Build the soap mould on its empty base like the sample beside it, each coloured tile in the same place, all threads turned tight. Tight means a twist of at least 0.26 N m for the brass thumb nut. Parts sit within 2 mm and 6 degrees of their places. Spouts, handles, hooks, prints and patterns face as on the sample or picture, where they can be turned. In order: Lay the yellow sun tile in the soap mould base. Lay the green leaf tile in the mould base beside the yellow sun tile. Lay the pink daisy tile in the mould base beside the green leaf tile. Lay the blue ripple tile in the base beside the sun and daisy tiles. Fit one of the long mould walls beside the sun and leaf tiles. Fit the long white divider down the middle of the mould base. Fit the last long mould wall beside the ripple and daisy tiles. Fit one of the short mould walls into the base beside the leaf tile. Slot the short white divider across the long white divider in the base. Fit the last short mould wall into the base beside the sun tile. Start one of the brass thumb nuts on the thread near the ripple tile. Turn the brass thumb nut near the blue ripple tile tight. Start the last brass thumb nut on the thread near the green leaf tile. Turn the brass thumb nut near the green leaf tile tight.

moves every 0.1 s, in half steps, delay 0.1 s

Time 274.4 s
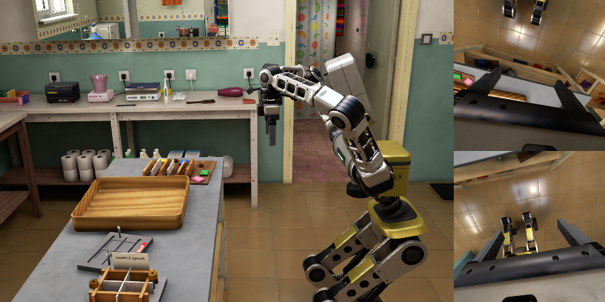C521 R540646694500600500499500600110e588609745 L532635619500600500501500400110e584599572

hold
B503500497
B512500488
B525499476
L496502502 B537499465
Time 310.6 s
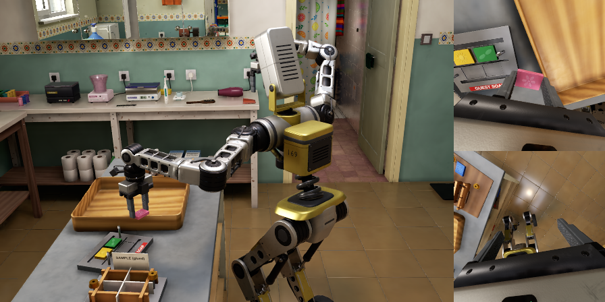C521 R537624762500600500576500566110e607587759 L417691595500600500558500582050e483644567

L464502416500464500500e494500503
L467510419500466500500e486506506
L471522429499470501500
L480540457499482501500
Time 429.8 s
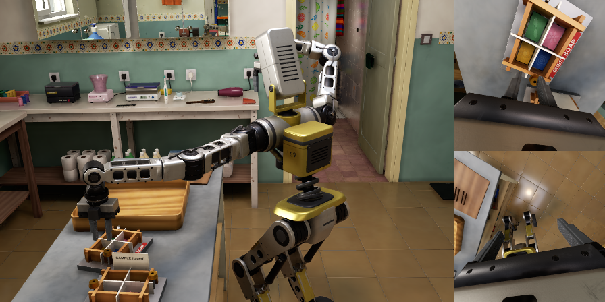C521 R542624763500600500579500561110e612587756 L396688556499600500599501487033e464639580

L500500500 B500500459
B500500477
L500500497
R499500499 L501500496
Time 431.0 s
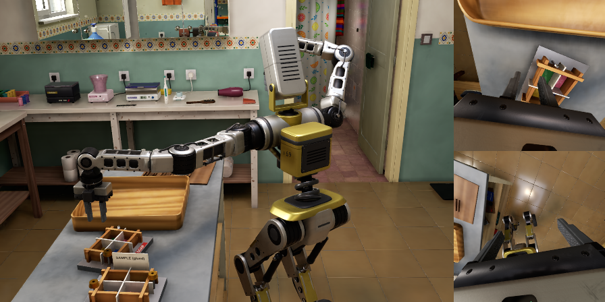C521 R554624765500600500586500552110e623587749 L387689585499600500599501487037e459639588

L525504604501462499500e508504494
L527504605501462499500e500506500
L527504605500462500500e493506504
L525504604501460501500e490504507
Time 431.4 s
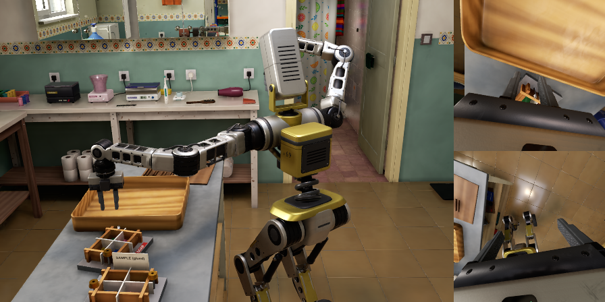C521 R554624765500600500586500551110e622588749 L392689607500600499599500514037e461640586

L525504604503460500500e479500516
L527504605501462499500e475502520
L525504604500462500500e470504526
L525502604500462500500
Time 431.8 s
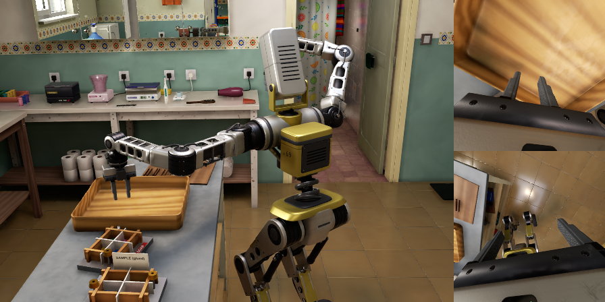C521 R554624765500600500586500551110e623588749 L399690633499600499589501545037e456641591

L525502604501462499500
L525504604503460500500
L525504604501460501500
L527504603500462500500
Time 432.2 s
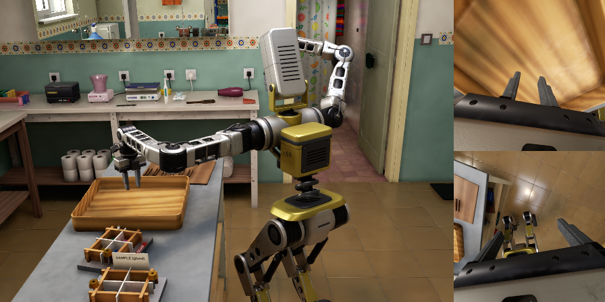C521 R554624765500600500586500552110e623588749 L403691653499600500575501566037e449641597

L527504603501462499500
L525504604501462499500
L525504604500462500500
L525504604500462500500
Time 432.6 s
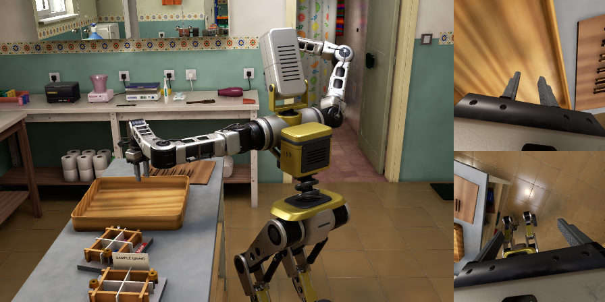C521 R554624765500600500586500552110e623588749 L409692675500600500554500584037e440642611

L525504604500462500500e468504580
L525504604501462501500e473500587
L525502604501462501500
L525504604500462500500
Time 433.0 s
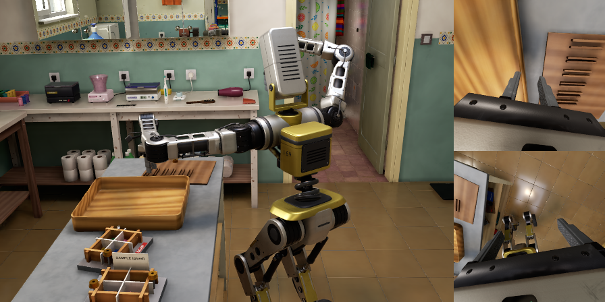C521 R554624765500600500586500551110e623587749 L415693698500600499528501596037e433643629

L525504604500462500500
L527504603501462501500
L527502603503462500500
L525502604503462500500
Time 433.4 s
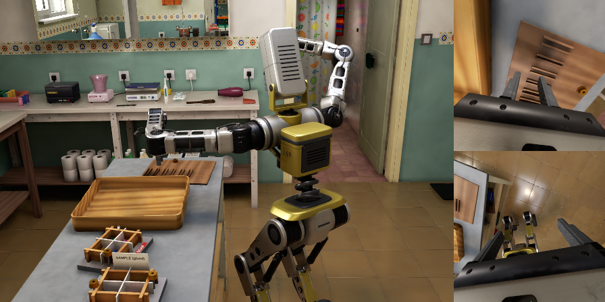C521 R554624765500600500586500551110e623587749 L421694723500600499497501600037e432645655

L525504604500462500500
L525504604500462500500
L525504604501462501500
L524510600501464501500
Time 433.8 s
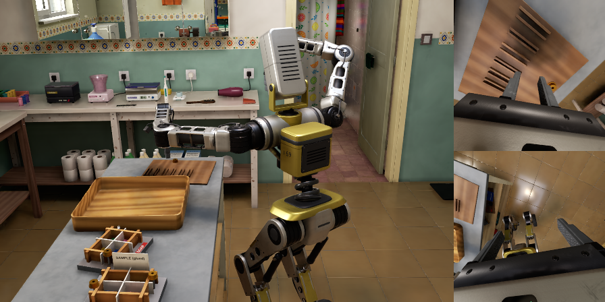C521 R554624765500600500586500551110e623587749 L427694746501600500468501595037e439645678

L522516590501468501500
L514528560501478501500
L506534528501490501500
L500526508
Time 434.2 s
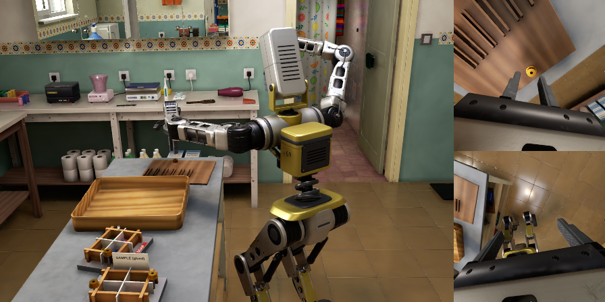C521 R555624765500600500586500551110e623587749 L431699762500600500450500586037e448647692

hold
L500500500500500500500
hold
hold
L500516503500502500500
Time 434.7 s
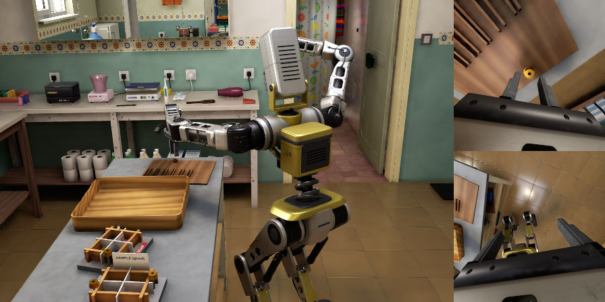C521 R554624765500600500586500552110e623587749 L431701763500600500449500586037e448647693

L499532504500504500500
L499540501
L499532499
L500518500
